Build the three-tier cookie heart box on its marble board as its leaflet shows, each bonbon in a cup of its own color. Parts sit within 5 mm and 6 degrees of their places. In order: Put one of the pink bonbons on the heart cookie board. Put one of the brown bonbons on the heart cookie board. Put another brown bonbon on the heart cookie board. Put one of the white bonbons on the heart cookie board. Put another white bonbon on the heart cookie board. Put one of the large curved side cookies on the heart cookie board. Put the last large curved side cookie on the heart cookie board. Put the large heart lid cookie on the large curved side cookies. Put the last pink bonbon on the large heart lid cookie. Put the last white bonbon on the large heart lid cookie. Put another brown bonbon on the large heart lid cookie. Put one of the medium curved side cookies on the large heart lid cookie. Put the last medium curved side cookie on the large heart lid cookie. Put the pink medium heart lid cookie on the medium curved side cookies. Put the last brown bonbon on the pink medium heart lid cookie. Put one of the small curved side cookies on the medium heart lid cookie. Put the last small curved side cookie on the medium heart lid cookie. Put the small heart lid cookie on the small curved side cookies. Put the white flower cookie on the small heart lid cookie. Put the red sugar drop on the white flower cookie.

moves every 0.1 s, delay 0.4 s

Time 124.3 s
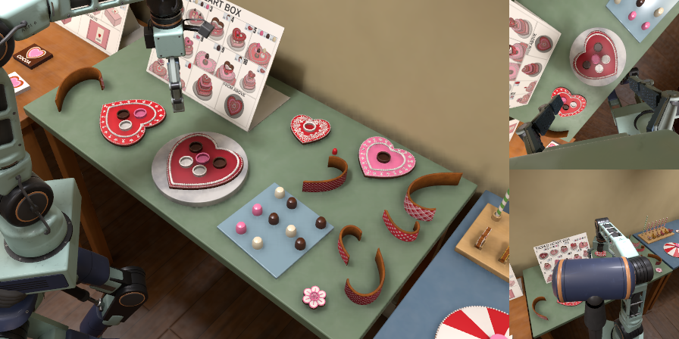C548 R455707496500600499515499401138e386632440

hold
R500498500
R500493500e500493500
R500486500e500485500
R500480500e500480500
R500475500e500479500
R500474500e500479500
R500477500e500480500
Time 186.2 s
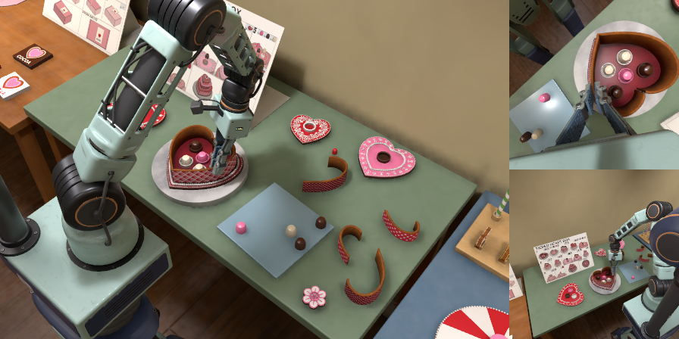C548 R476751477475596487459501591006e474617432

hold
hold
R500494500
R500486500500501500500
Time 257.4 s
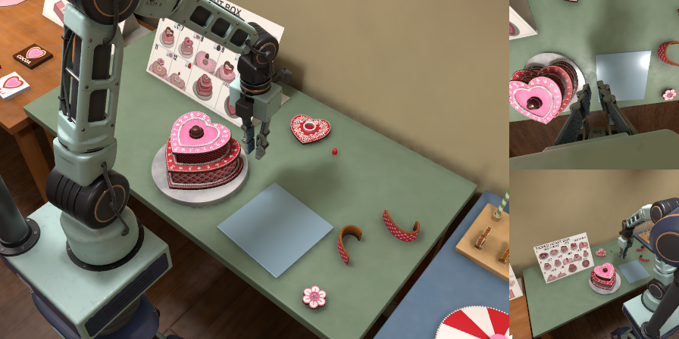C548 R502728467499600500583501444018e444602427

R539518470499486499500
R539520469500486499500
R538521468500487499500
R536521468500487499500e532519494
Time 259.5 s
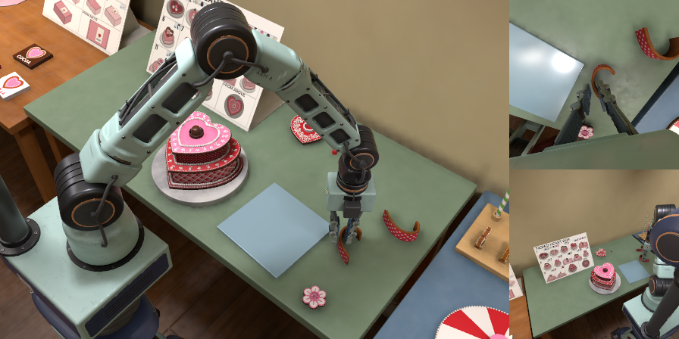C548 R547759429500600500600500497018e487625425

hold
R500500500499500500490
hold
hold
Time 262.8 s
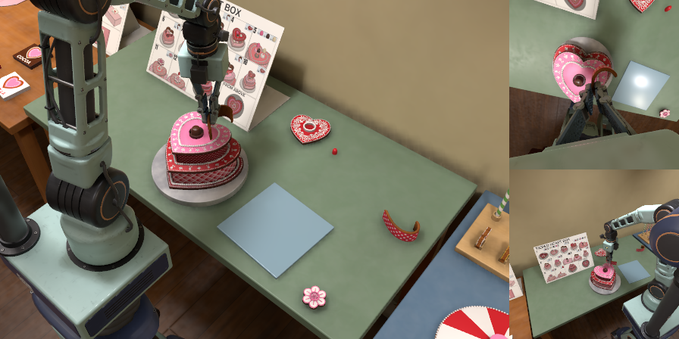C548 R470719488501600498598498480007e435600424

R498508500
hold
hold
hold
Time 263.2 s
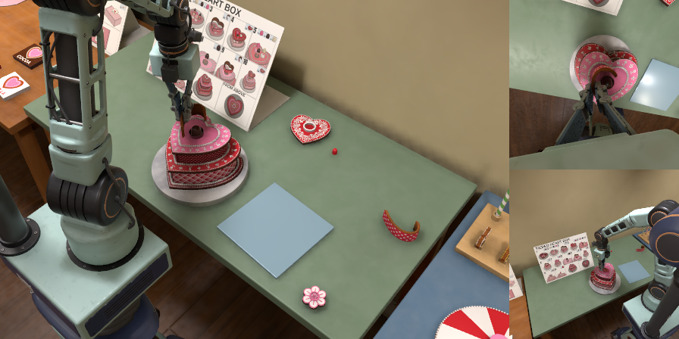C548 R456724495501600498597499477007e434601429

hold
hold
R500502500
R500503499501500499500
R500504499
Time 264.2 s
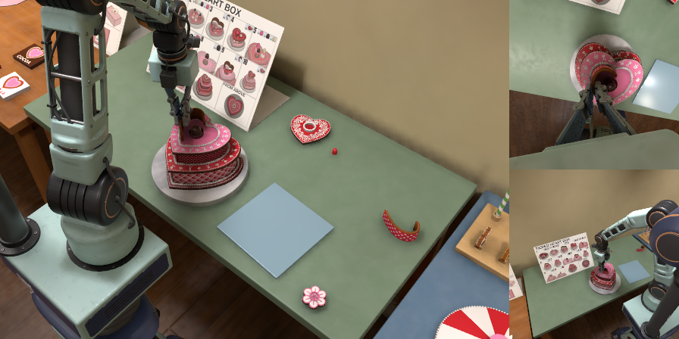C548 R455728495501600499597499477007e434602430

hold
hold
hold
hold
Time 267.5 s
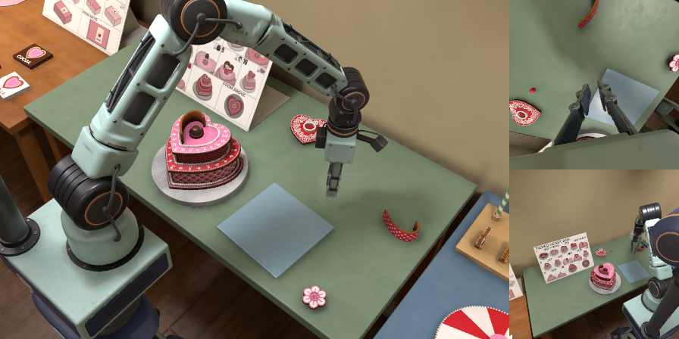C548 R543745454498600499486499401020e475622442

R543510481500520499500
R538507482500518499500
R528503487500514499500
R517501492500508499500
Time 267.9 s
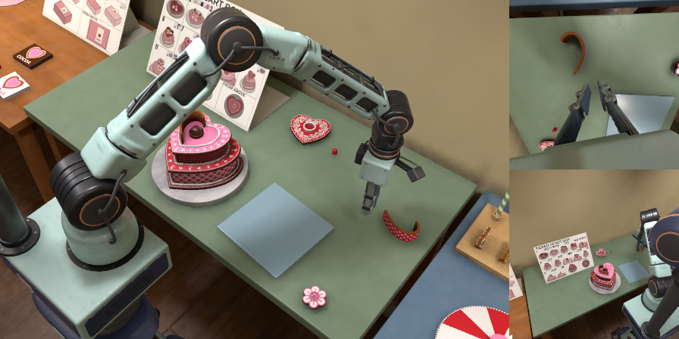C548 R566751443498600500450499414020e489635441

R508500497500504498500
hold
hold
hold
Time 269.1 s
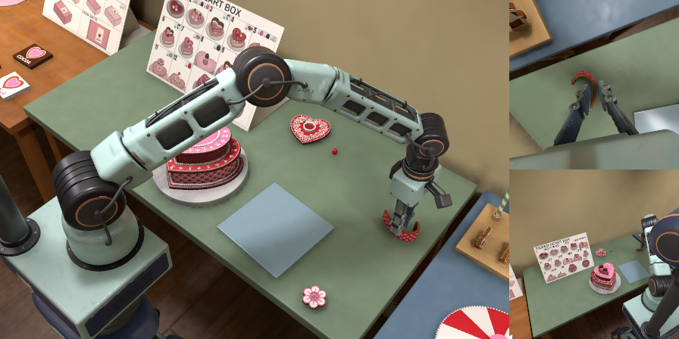C548 R582759436500600500429500429020e502651437

R500501500
R500500500500500500488
hold
hold
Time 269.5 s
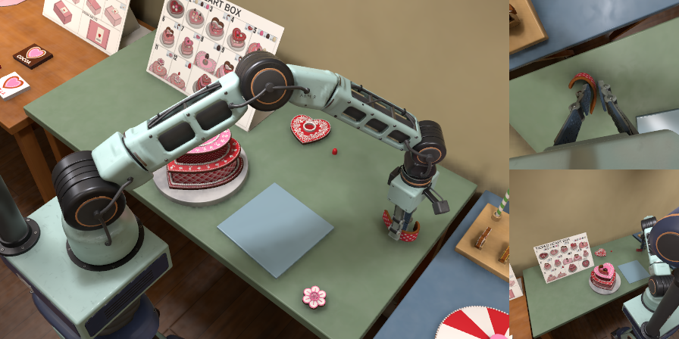C548 R582763436500600500429500429020e503654437

hold
hold
hold
R498495501500499500500
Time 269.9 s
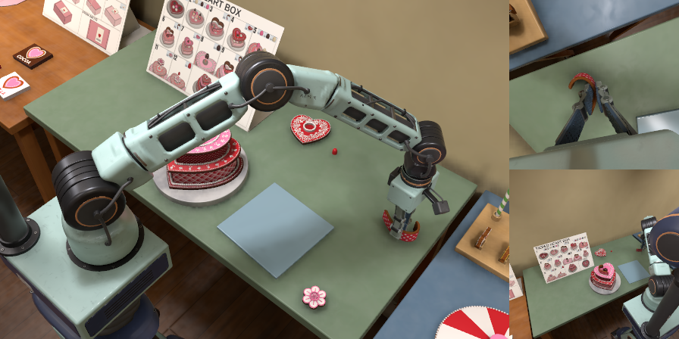C548 R582763436500600500429500429007e503654437

R493489503500497500500
R482483508500494500500
R470480512500491501500
R462477516499488500500e471464513
R458477517499486500500e467463512
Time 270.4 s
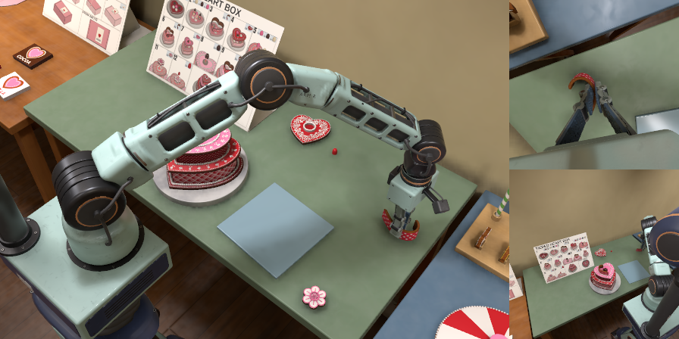C548 R581762436500600500430500429007e503653437

R454478519500485501500e465464508
R454480519500485501500e466466503
R454481519500485501500e465468501
R454481520500485501500e466471499
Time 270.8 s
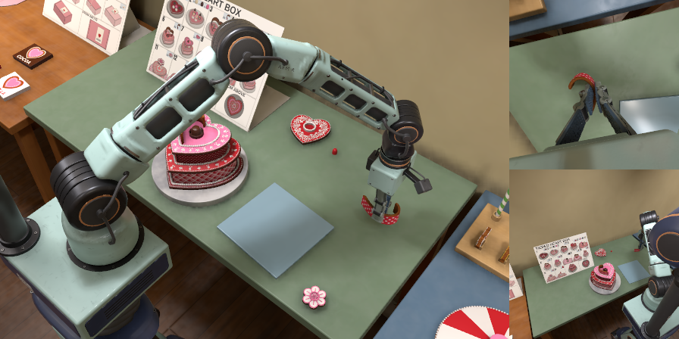C548 R568753442500600499442500419007e493640441

R454481519499484501500
R454482519499484501500
R454483520500485501500
R454483520500485501500
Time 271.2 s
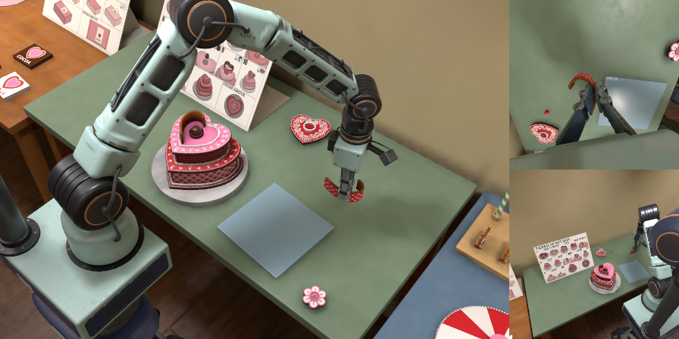C548 R548744450500600500462500408007e478625443

R453483519500485501500
R453484520500484501500
R453485520500484501500
R453486520500485501500
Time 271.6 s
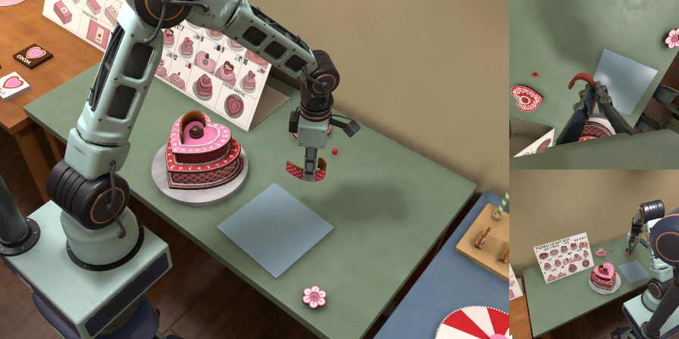C548 R530737458501600499482500402007e462613440

R452487520500485501500
R452488520500484501500
R452489520499484501500
R452491520499484501500
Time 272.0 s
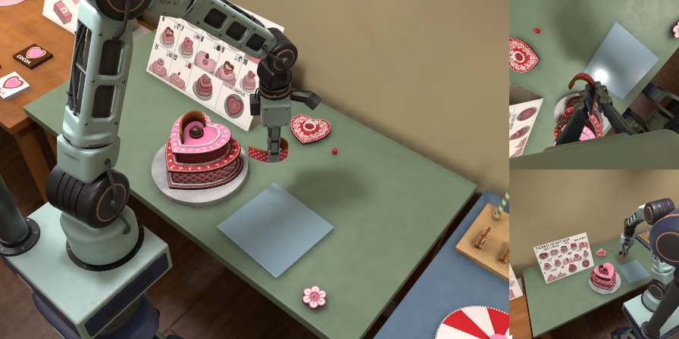C548 R507729468501600500509500400007e448605434

R456496518500485501500
R463501515500488501500
R475506511500492501500
R487509506501496501500
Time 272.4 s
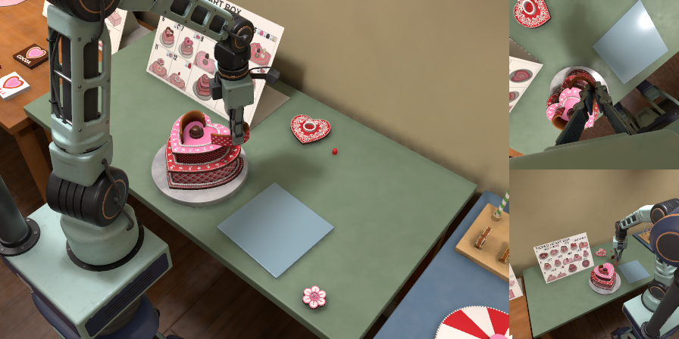C548 R489725476501600499529499404007e438601427

R496506502501498501500
hold
R500500500
hold
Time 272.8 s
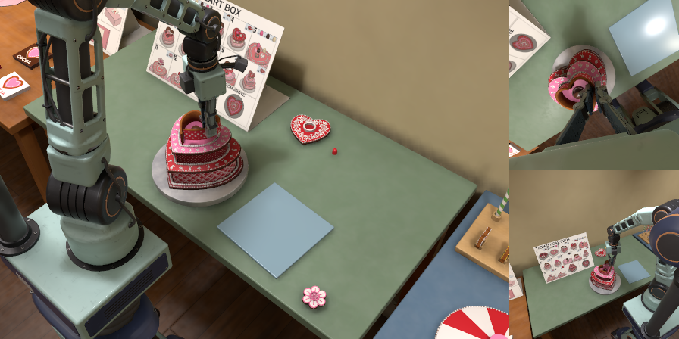C548 R472725483501600499547499412007e434600425

hold
R499502501
R498504502
R498504501
R498504500
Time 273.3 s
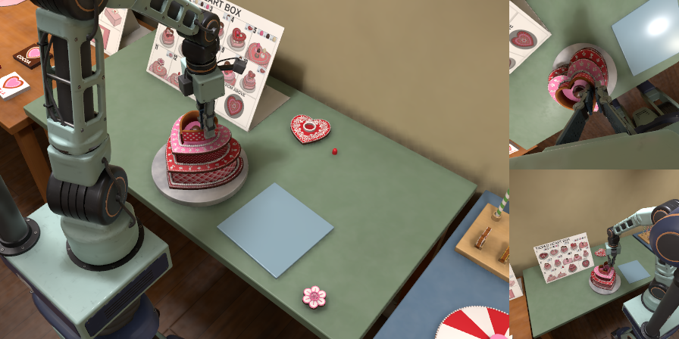C548 R472726483500600500548500412007e434600426

R499504500
R500505501
R500505500
R500504500
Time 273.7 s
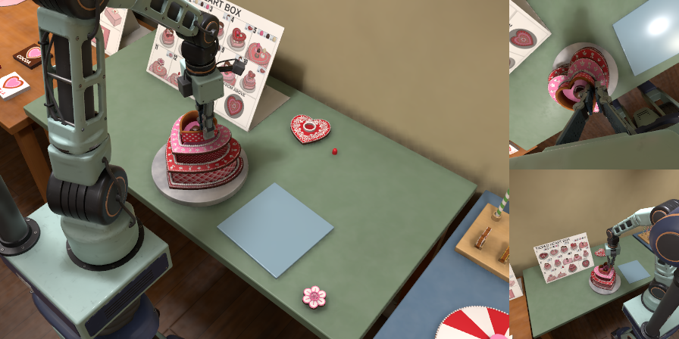C548 R471728483500600500548500412007e434601427

R500502500
R500501500500500500509
hold
hold
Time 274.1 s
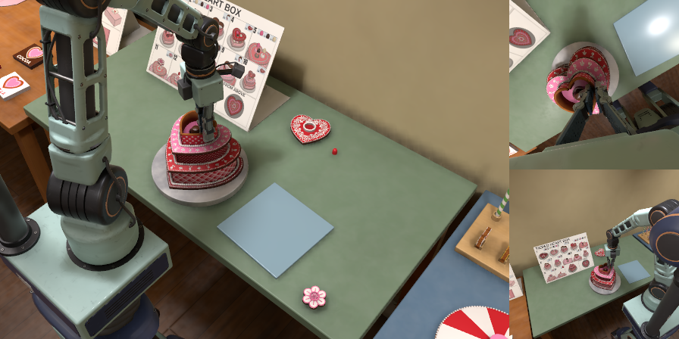C548 R471730483500600500548500412007e435601428

hold
hold
hold
R500494500
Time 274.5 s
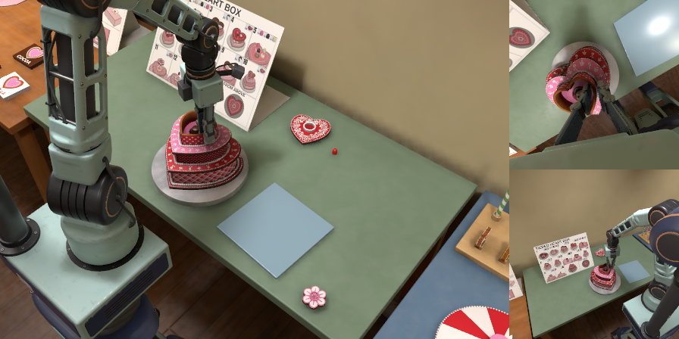C548 R471730483500600500548500412016e435601428

R500485500
R500475500
R501469500
R508475505500499500500
R516489510500498500531
R528504518500496500500
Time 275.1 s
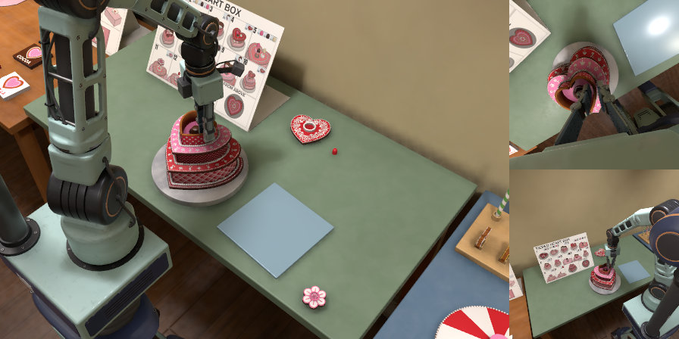C548 R471727483500600500548500412016e434600426

R537512524500495500500
R542518527500495500500
R543520528500495500500
R542522527500494499500
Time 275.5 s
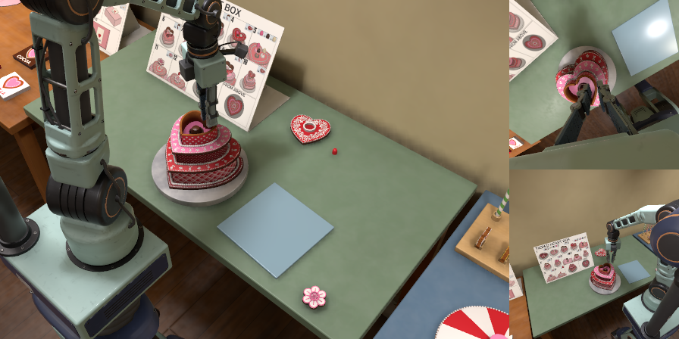C548 R474717485500600500549500413019e434600423

R542523527501494499500
R542523527501494499500
R542524527501495499500
R541525527501495499500
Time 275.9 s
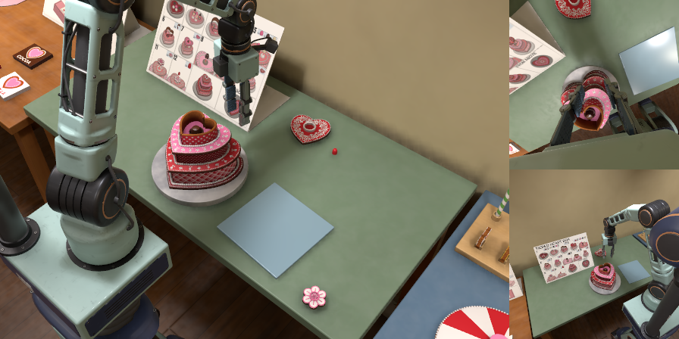C548 R489723495499600499554500416047e444607440

R541526527501495499500
R540527527501494499500
R539527526501494499500
R537528524501495499500
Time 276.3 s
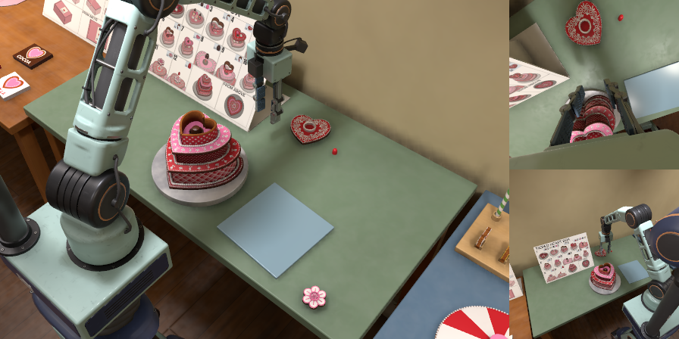C548 R510734508499600499562500422047e457619455

R532526520501496499500
R521521514
R511515508501499499500
R504507504
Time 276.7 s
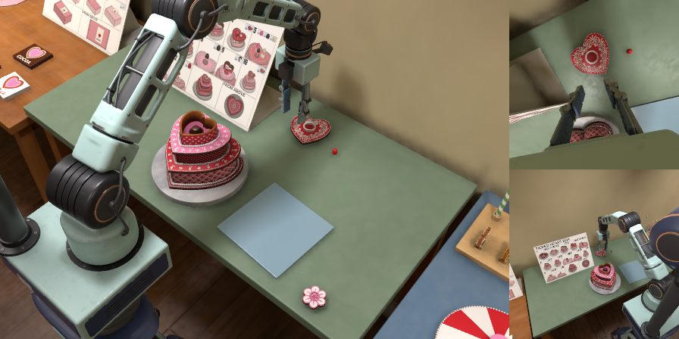C548 R525745518499600499568500427047e470638465

hold
hold
hold
R500504501
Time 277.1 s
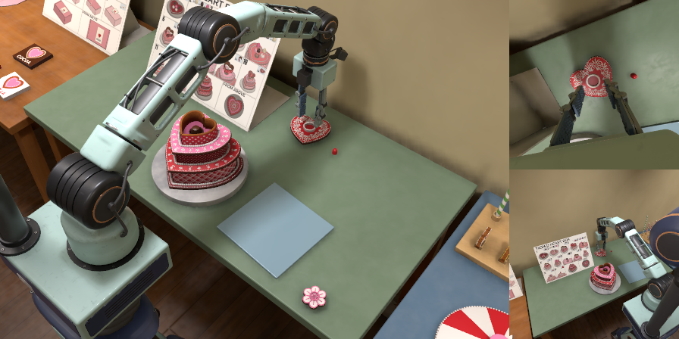C548 R537756525499600499572500430047e478653469

R500508501500499500500
R499511501
R500512500
R500510500
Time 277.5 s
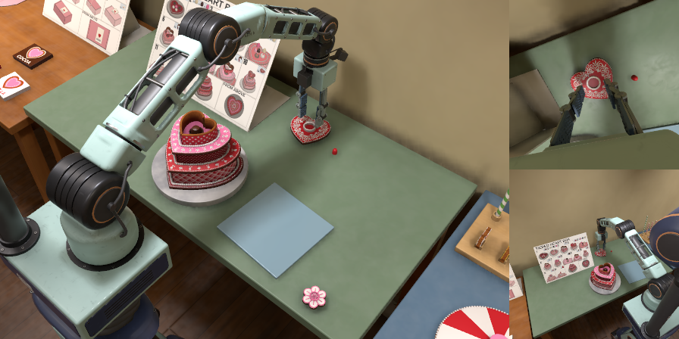C548 R537756526500600499572500430047e478653469

R500508500
R500505500
R500503500
hold
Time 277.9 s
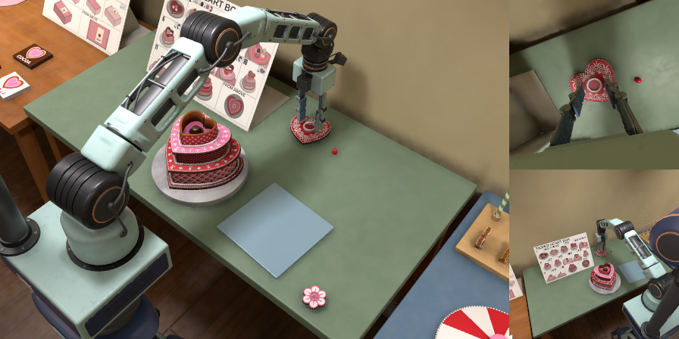C548 R537760526500600499572500431047e479655470

R500500500500500500484
hold
hold
hold
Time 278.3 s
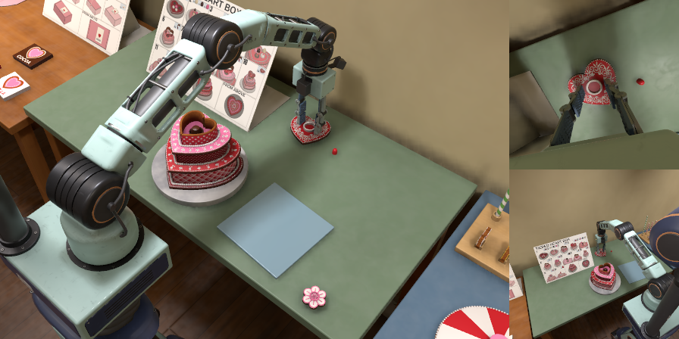C548 R537763526500600499572500431047e479656470

hold
hold
R500494500
R499486499
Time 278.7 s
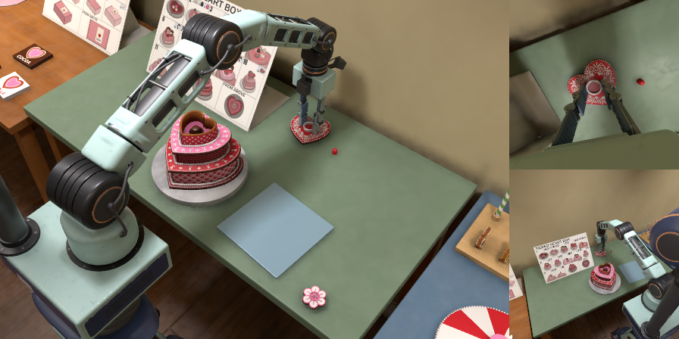C548 R537763526500600499572500431033e479657470

R494474497500501500500
R489465495e485472495
R481459491500502500500
R473460488500504500500
R468462485500505500500
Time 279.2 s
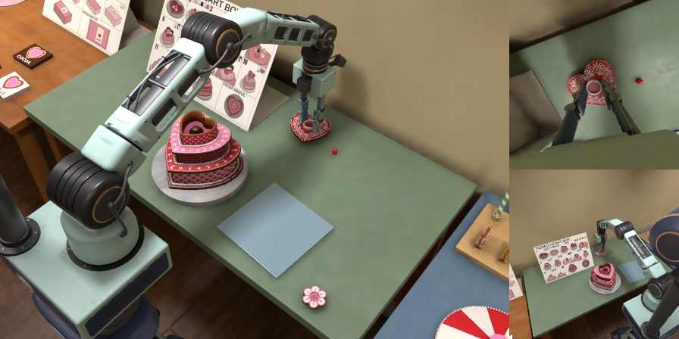C548 R537760526500600500572500431033e479655470

R465465483499505501500
R462468482499505501500
R461472481499506500500
R459475480499506500500
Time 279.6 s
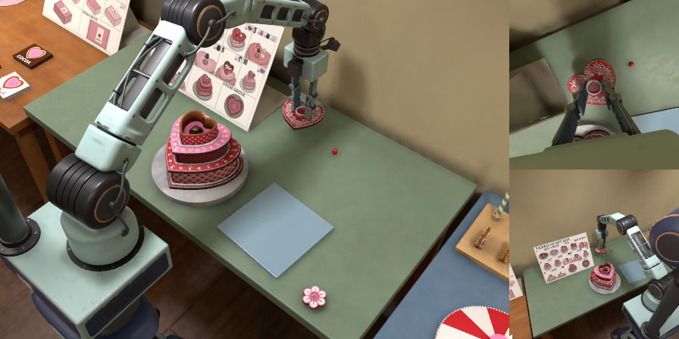C548 R529744522501600500570500428033e470639466

R457476479499506501500
R457478479499506501500
R457481479499506501500
R456484479499506501500
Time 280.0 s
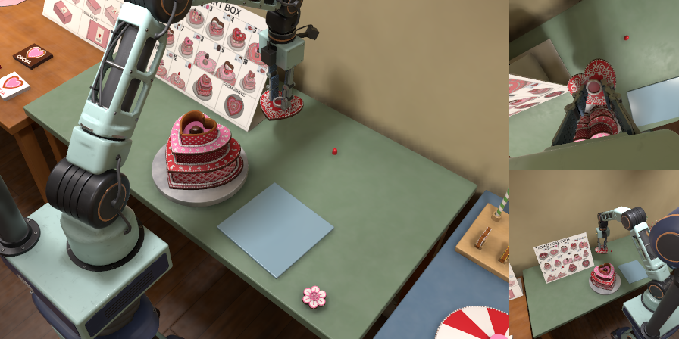C548 R513730515501600500564499423033e457622457

R455486479499507501500
R454488478499507501500
R454492478499506501500
R459499481499505501500
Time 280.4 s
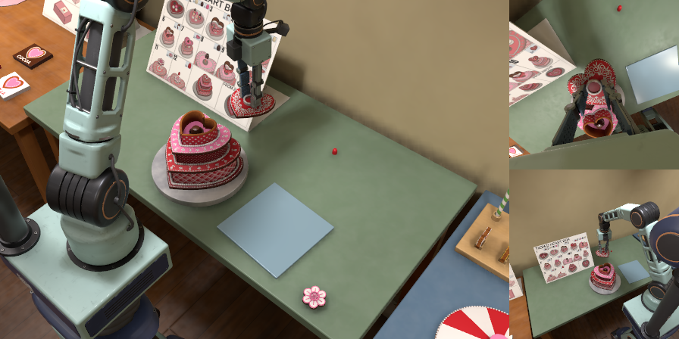C548 R494720505501600500556499417033e444609445

R466506484499505501500
R478510490
R490510495
R497507499500501500500
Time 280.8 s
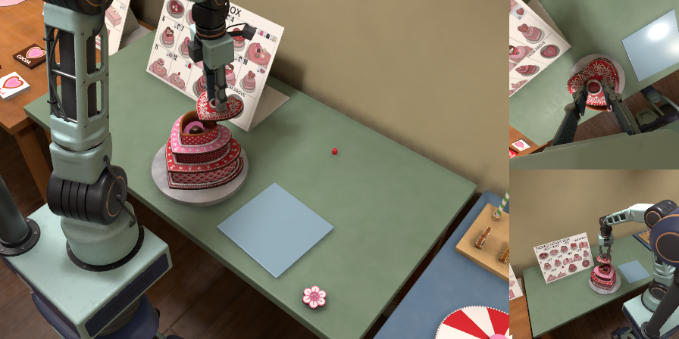C548 R474715496501600500548500412033e434602430

hold
hold
hold
hold
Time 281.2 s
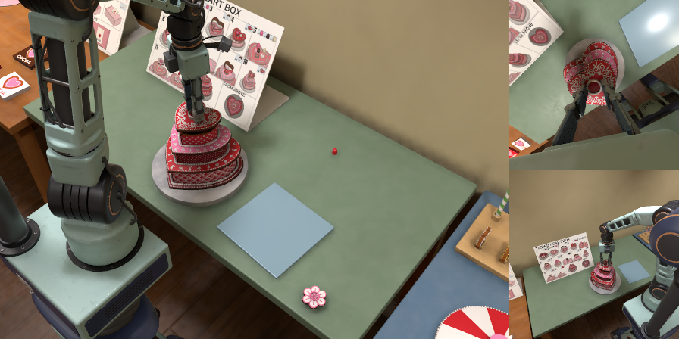C548 R464718491500600499544499410033e432600425

R501502500
R500504500
R500505500500499499500
R500505500
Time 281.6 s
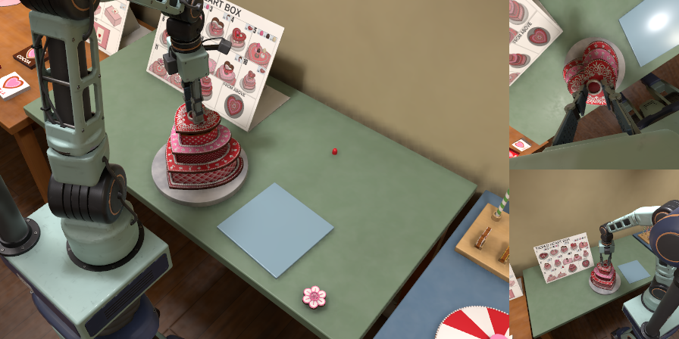C548 R464719491500600499543499410033e432600425

R500505499500500500500
R500504500
R500503500
R500502500500500500508
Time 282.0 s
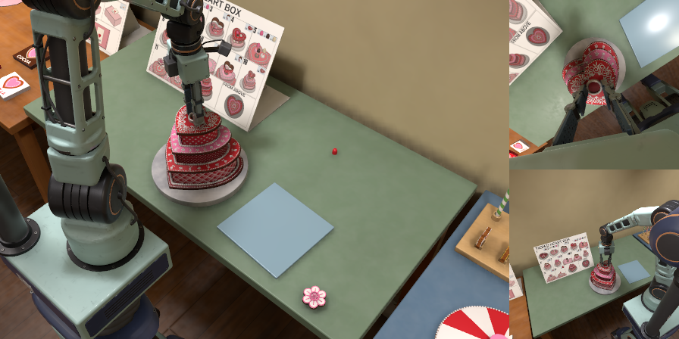C548 R464721491501600499544499410033e432600426

R500501500
hold
hold
hold
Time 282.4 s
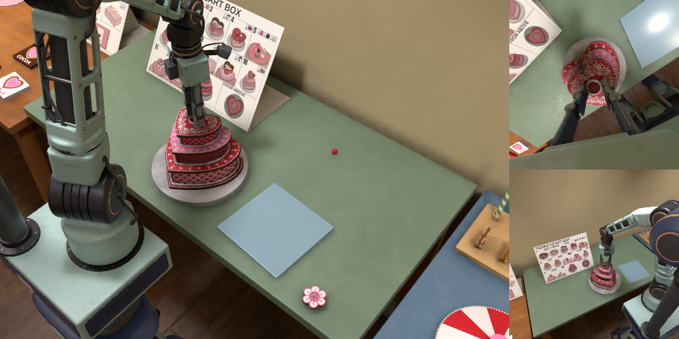C548 R464722491501600500544499410033e432601427

hold
R500494500
R501487499
R506482497
R513481492500500500521
R524487485
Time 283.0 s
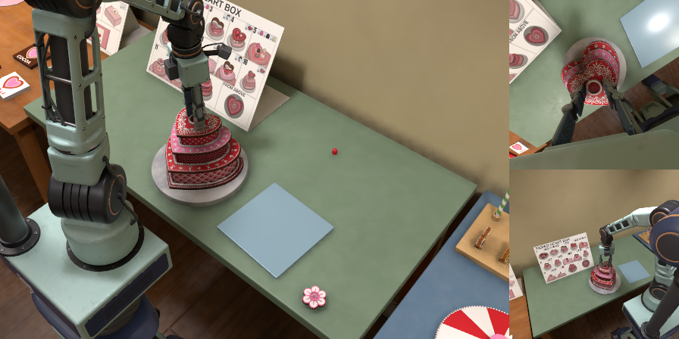C548 R464722491501600499544499410041e432601427

R535495479500501500500
R539505474500502500500
R541512471
R540516469500501500500
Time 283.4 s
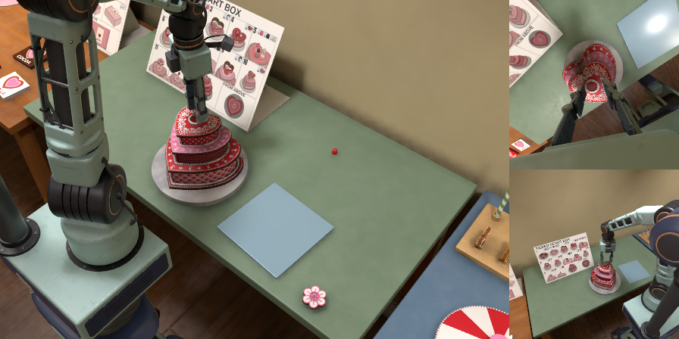C548 R467716489501600499544499410042e432600422

R539518468499501500500
R536519467500502500500
R534520466
R533521465500501499500
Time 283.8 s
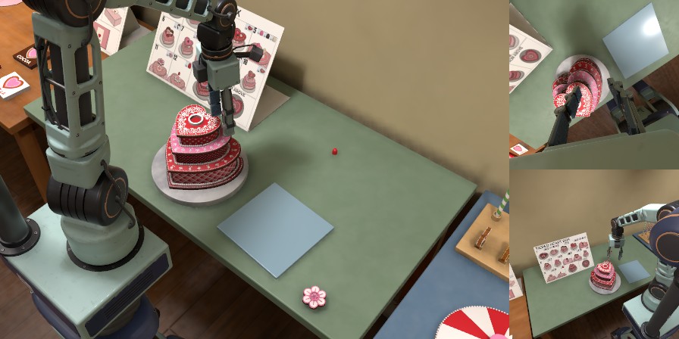C548 R483716479501600500542500409062e435600421

R531522464499502499500
R529522462
R527522461500501499500
R526523459500501499500
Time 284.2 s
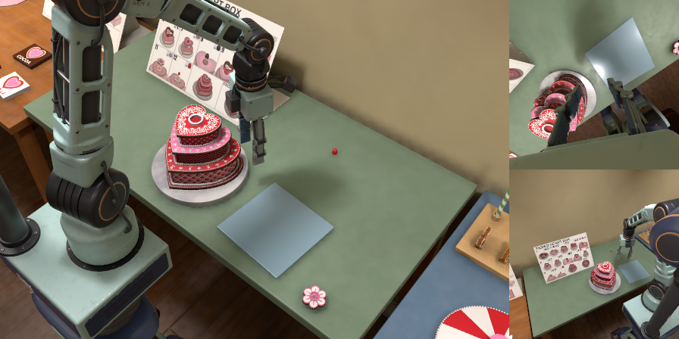C548 R499725464499600500540500408062e441601425

R524523459500502500500
R522522458e527511502
R520522457500501499500
R518522456499501499500
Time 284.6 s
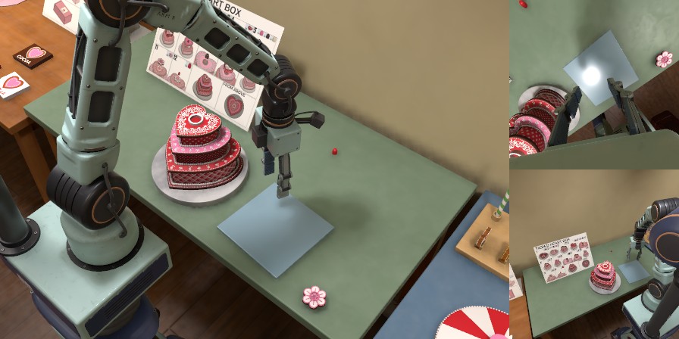C548 R510733450500600500539500408062e451604428

R516521455499502499500
R514519454
R512517452500501500500
R510514455500501500500
